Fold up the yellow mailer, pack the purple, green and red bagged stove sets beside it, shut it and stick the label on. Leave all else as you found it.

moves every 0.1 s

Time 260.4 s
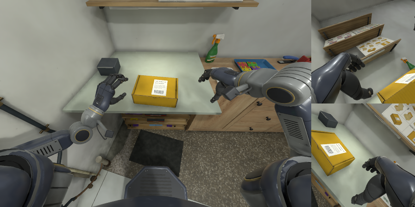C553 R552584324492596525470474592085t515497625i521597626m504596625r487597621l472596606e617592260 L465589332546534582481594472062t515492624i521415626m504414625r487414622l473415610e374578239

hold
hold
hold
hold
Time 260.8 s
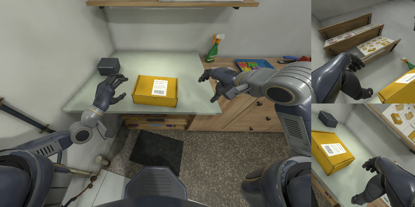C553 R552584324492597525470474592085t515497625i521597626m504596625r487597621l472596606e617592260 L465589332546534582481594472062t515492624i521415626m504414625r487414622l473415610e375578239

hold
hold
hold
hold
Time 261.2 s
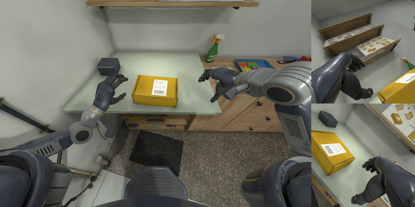C553 R552584324492597525470474592085t515497625i521597626m504596625r487597621l472596606e618592260 L465589332546534582481594472062t515492624i521415626m504414625r487414622l473415610e375578239

hold
hold
hold
hold
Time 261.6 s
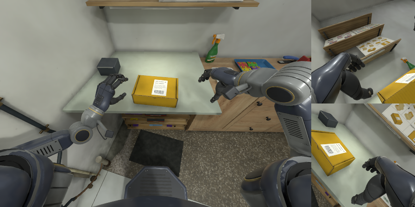C553 R552584324492597525470474592085t515497625i521597626m504596625r487597621l472596606e618592260 L465589332546534582481594472062t515492624i521415626m504414625r487414622l473415610e375578239

done
